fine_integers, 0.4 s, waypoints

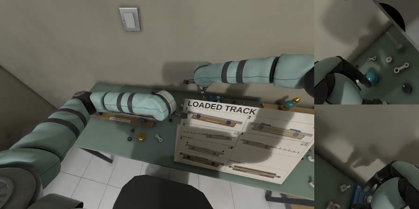R 638 -145 110, -6 -20 -98, 94 -34 1, 13, tips 13 21 105, 13 58 105, 5 37 62. L 458 51 116, 1 0 -100, -99 -12 -1, 14, tips 13 -21 104, 13 -58 105, 6 -37 62. Base. Head 11 41. Camera 166 17 539, 61 15 -78, 20 -98 -3
63782,-14467,10953,24533,17263,-2490,1344,1254,2098,10458,1286,5752,10540,539,3651,6225,45754,5087,11606,-23531,20799,-102,1370,1277,-2084,10411,1305,-5767,10502,568,-3661,6192,0,0,0,1995,7197

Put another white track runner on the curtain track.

63731,-15488,6235,24534,17264,-2498,1309,1261,2089,10460,1269,5697,10535,536,3666,6232,45763,5071,11609,-23530,20798,-96,1352,1272,-2060,10413,1287,-5700,10494,566,-3667,6209,2,2,0,1980,7203
